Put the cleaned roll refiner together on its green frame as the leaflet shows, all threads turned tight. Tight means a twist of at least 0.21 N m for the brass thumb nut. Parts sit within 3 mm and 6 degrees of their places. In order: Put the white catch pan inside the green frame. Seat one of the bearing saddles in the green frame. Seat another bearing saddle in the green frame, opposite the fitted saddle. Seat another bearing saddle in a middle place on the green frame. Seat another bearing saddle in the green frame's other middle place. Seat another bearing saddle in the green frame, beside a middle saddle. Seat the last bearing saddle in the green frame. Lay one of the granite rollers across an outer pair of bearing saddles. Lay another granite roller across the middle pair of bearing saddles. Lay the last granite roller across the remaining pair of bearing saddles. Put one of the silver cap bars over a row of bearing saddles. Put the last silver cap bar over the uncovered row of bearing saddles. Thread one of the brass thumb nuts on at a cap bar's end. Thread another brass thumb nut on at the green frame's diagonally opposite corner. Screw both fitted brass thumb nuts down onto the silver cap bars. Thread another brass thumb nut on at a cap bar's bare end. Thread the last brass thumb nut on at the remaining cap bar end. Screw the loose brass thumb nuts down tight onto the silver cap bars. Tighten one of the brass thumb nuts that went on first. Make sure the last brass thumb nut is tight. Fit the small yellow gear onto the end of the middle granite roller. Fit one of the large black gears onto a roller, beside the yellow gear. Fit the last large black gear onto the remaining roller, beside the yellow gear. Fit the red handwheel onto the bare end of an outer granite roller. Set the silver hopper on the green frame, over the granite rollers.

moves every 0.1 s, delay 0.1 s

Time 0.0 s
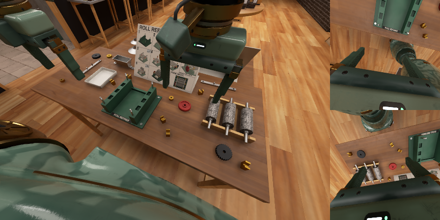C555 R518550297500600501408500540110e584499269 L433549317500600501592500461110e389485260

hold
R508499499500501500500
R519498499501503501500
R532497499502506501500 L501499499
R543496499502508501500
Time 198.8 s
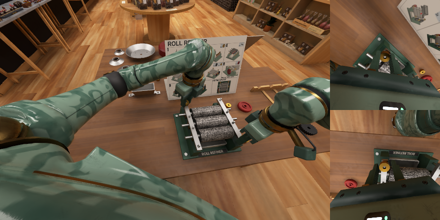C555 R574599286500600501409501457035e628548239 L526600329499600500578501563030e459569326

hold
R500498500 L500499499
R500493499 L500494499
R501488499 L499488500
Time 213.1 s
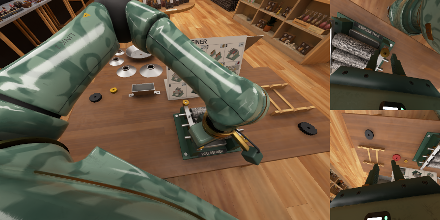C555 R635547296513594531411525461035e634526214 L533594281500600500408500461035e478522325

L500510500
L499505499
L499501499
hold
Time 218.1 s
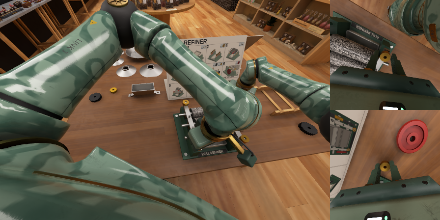C555 R592619345501600501580500440026e596550273 L533598281500600500408500461035e479525325

R500491499
hold
hold
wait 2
R498492499500492500500
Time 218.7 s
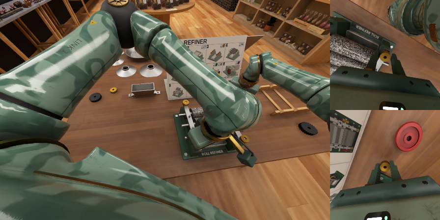C555 R592615344501600501580500440026e598547273 L533598281500600500408500461035e479525325

R497483499500484500500
R496477498500476500500
R495474497500468500500
R495471497500461501500
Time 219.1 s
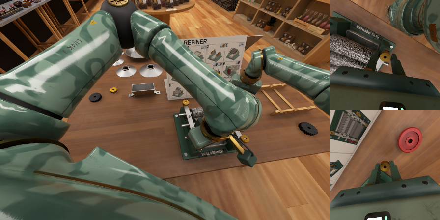C555 R591609344501600501591500459026e599543273 L533598281500600500408500461035e479525325

R493470496499456501500
R492471495499453500500
R490472495500452500500
R486474493500452501500
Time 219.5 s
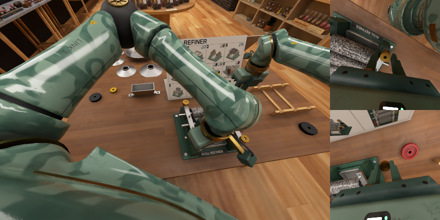C555 R588597343500600500597500523026e601534272 L533598281500600500408500461035e479525325

R482478491500452501500
R477486489500454500500
R474494487500457500500
R475498487500463500500
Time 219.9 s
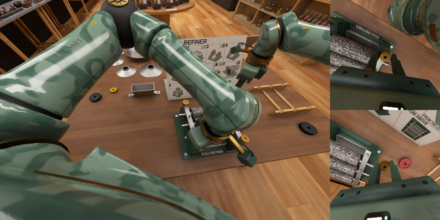C555 R579588338500600501551499586026e602526270 L533598281500600500408500461035e479525325

R479499489500471500500
R484501492499481501500
R489502494499489501500
R494504497500495500500
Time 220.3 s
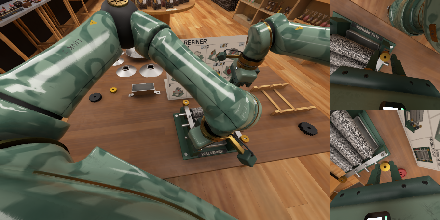C555 R571588335500600500516500599026e602525270 L533598281500600500408500461035e479525325

R498504499
hold
hold
R500500500
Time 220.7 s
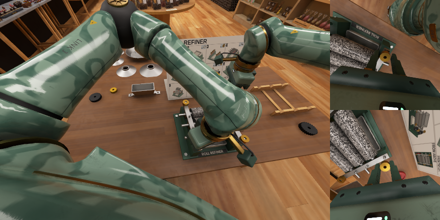C555 R569590334500600500512500599026e602526270 L533598281500600500408500461035e479525325

hold
hold
R500499499
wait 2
R497502500
R495505500
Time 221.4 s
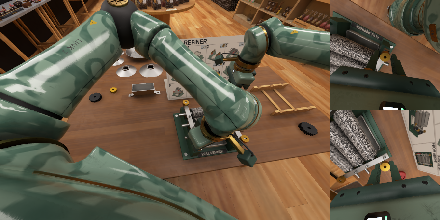C555 R570590334500600500512500599026e602526270 L533598281500600500408500461035e479525325

R495506500
R496505500
R498505499
R499506499
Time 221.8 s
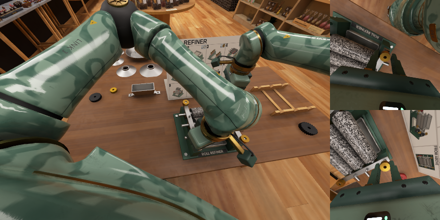C555 R568593334500600500512500599026e601527271 L533598281500600500408500461035e479525325

R499505500
R499503500
R500503499
R500504499
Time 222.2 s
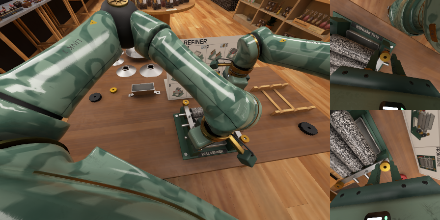C555 R567595334500600500512500599026e601529271 L533598281500600500408500461035e479525325

hold
hold
hold
R500501499 L500499499500500501465
R500503500
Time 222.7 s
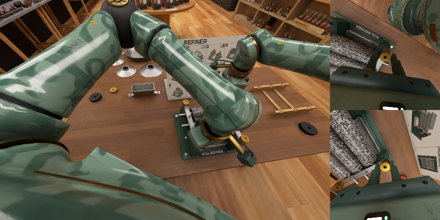C555 R567596334500600500512500599026e601529271 L533598281500600500408500461035e479525325

R500503500 L500500500
R500502500500503500500 L500501500500503499500
R500502500500522500500 L500501500499523500500
R500502500500543499500 L500501500499544500500
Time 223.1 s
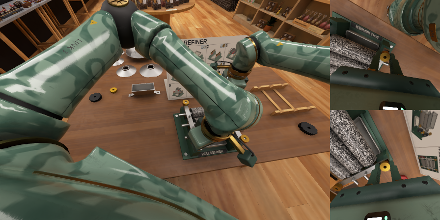C555 R568597334500600500518500598026e601530271 L533598281500600500406500467026e479526326

R500502499500553500500 L500501500500554500500
R500502499500554500500e502510500 L501501500500556500500
R500502499500554500500 L501501500500556500500
R500502499500555500500 L501501500500555500500e499525501
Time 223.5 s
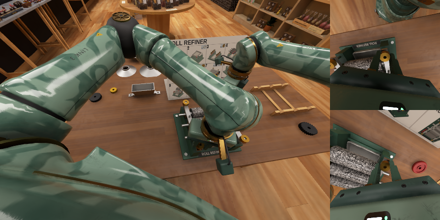C555 R568597334500600501582499558026e602533271 L533598281500600500410500544025e479535327

R500502499500555500500 L501500500500555500500
R499502499499554500500 L501500500500556500500
R499502499499554500500 L501500500500556500500
R499502499500555500500 L502500500500556500500e500525497
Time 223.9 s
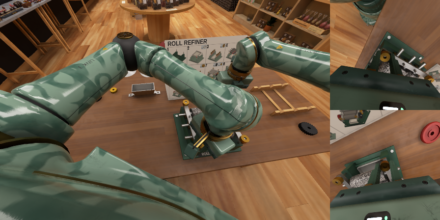C555 R568597334500600500599500490026e602535271 L533598281500600500463500593025e478543327

R499502499500555500500 L502500500500556500500
R499502499500554500500 L502500499500556500500
R499502500500554500500 L502500499500556500500e501524495
R499502500500554500500 L502500499500556500500
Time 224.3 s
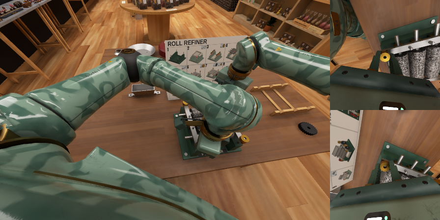C555 R568597334500600501561500420025e603538271 L533598281500600500544500590025e478552326

R499502500500555500500 L502500499500556500500
R499502500500555500500e499514500 L502500499500552500500
R499502500500554500500 L502500499500532500500
R499502500500554500500
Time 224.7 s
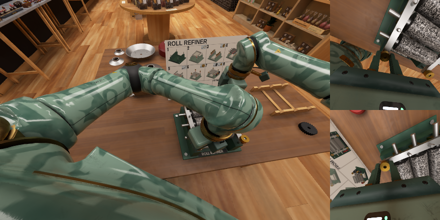C555 R568597334500600501483501401025e603543270 L533598281500600500596500529025e478561323

R499502500500554500500 L502500499500502500500
R499502500500554500500
R499502500500555500500
R499502500500551500500
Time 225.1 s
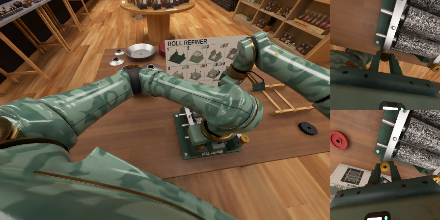C555 R568597334500600501417501445025e602547270 L533598281500600500598500520025e478562323

R499502500500532500500
hold
hold
hold
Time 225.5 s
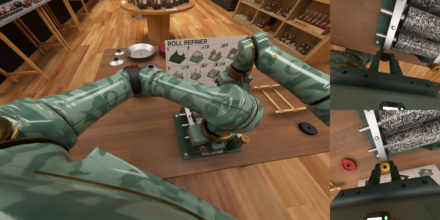C555 R568597334500600501400500490025e602550270 L533598281500600500598500520025e478562323

R499502500500478500510 L502500499499478500510e500495501
R499502500500455500500 L502500499499456500500
R499502500500447500500 L501500500500448500500
R500499499500447500500 L499499500500448499500e499481506
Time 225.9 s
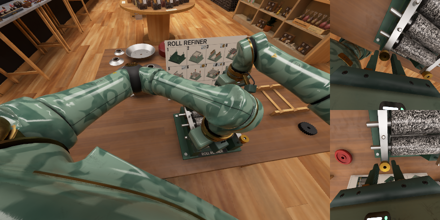C555 R568598334500600501409501458035e602548270 L533599281499600500586501550035e478559324

R500498499500446500500 L499499499500448499500
R500499499500446500500 L499500499500448500500
R500500500500447500500 L499500500500448500500e500480503
R500499500500447500500 L500499500500447500500
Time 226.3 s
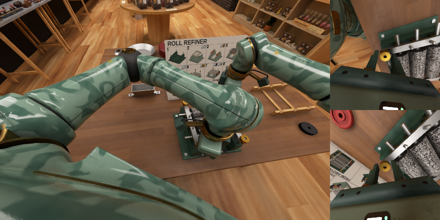C555 R568598334501600501468501405035e602543270 L533598281500600500525500597035e478549326

R499499499499447500500 L499499500500447500500
R500499499500447501500 L499500499500448500500e500482501
R500500500500447501500 L500500499500448499500
R500499500500447500500 L500499499500448499500
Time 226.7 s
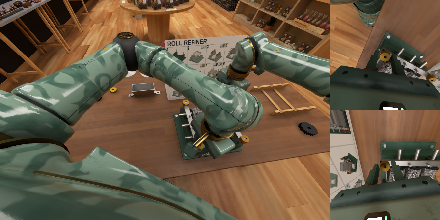C555 R568598334500600500547500412035e602539271 L533599281500600500447500585035e478541327

R500500499500446500500 L499499500500448500500
R500499499500446500500 L499500500500447500500
R500499500500447500500 L500500500500447500500
R499499500500447501500e500497500 L500499499500448500500e502483497
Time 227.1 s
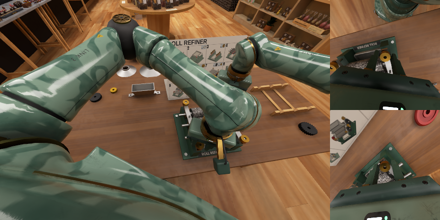C555 R568598334501600500596499473035e602535271 L533599281500600500402500521035e479531326

R499500499500447501500 L499499500500448500500
R500500499500447500500 L499500500500448500500
R500499500500446500500 L500500499500448500500
R499499500500446501500 L500499499500448500500
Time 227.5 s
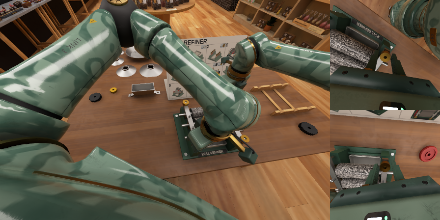C555 R568598334501600500586499551035e602533271 L533598281500600500417500445035e480523324

R500499499500447501500 L499499500500447500500
R500499499500447500500 L499500500500447500500
R500499500500447500500 L499500499500448500500
R500500500500447501500 L500499500501452500500
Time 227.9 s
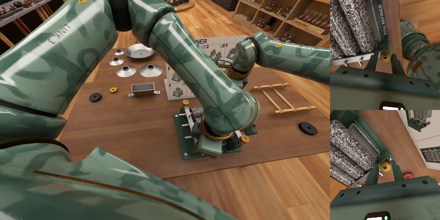C555 R568598334501600500521500598035e601530271 L533598281500600500482500402035e481513321

R500500500500447501500 L500499500500470500500
R500499499500447500500 L500500499500489500500
R500499500500446500500
R500500499500446500500
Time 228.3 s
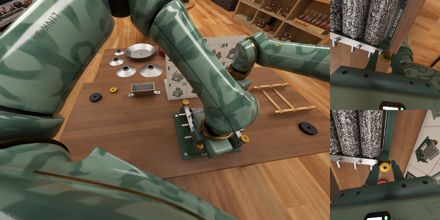C555 R568598334500600500444500583035e600528271 L533598281500600500529500404035e483507317

R500500499500447500500
R500499500500450500500
R499499500500469500500
hold
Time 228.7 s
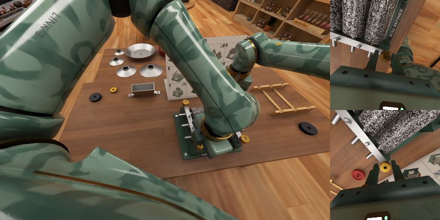C555 R568598334500600500401500512035e600526271 L533598281500600500528500404035e483507317

R499500499500499500500
hold
hold
R500499500
R500499500500512500465 L500499500500512500465
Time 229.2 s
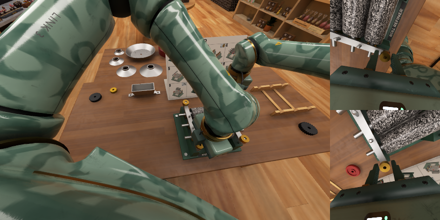C555 R567598334500600500400500509035e600526271 L533598281500600500528500404035e483507317

R500499499500533500500 L500499500500534500500
R500500499500548500500 L500500499499549500500
R500500499500553500500 L500500500499553500500
R499500499500553500500 L500500500500554500500
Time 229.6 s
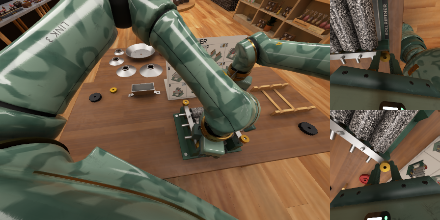C555 R568598334500600500419500558027e600527271 L533598281500600500475500403026e482513320

R499500499500553500500e502507500 L500499500500554500500
R499500499500553500500 L500499499499553500500
R499500499500553500500 L500499499499553500500e496525507
R499500499500553500500 L500499499499554500500
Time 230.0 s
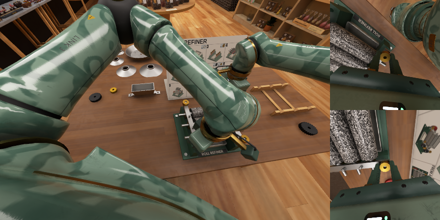C555 R568598334500600501486499599027e601529271 L533599281500600500412500452025e480522324

R499500500500553499500 L500499499500554500500
R499500500500553499500 L501499499500553500500
R499500500500553500500 L501499499500553501500
R499500500500553500500 L501499499500554501500e499523502
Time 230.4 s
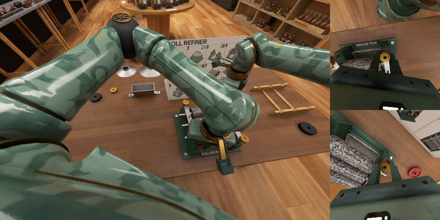C555 R568598334501600500562499579027e601531271 L533599281500600500405500531025e479532326

R499500500500553500500 L501499499500554500500
R499500500500553500500 L501499499500554500500
R499500500500553500500e502510499 L501499499500554500500
R499500500500553500500 L501499499500553500500
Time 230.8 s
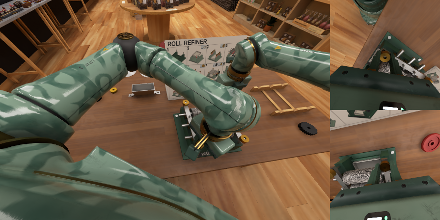C555 R568598334500600500600500500027e602535271 L533599281500600500468500595025e478544327

R499500500500553499500 L501498499500553500500
R499500500500553499500 L501498499500554500500e501522496
R499500500500553499500 L501498499500554500500
R500500500500553500500 L502498499500554500500
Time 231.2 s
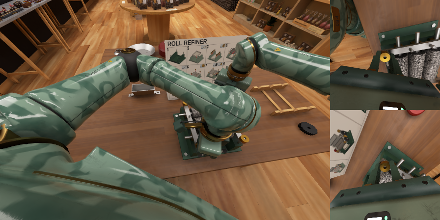C555 R568598334500600500576500435027e602537271 L533599281500600500537500593025e477551326

R500500500500553500500 L502498499500554500500
R500500500500553499500 L502498500500553500500e502521493
R499500500500553499500 L502498500500553500500
R499500500500553500500 L502498500500542500500
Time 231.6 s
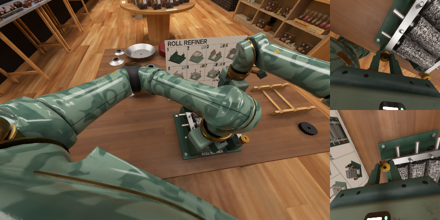C555 R568598334501600500495500400027e602542271 L533599281500600500596500527025e478562323

R499500500500553500500 L502498500500520500500
R499500500500552500500
R499500500500552500500e498513500
R499500500500553500500
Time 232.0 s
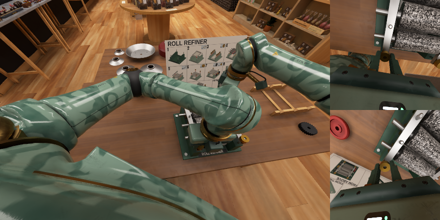C555 R568598334501600500432501426027e602544271 L533599281500600500600500509025e478564322

R499500500500553500500
R499500500500541500500
R499500499500520500500
hold
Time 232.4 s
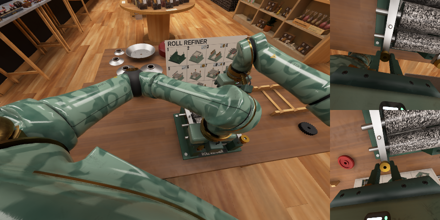C555 R568598334500600500401500484027e602549270 L533599281500600500600500509025e478564322

hold
R499500499500477500510 L502498500500477500510
R499500500500454500508 L502498500500454500500e501483505
R500500500500446500500 L500499499500447500500
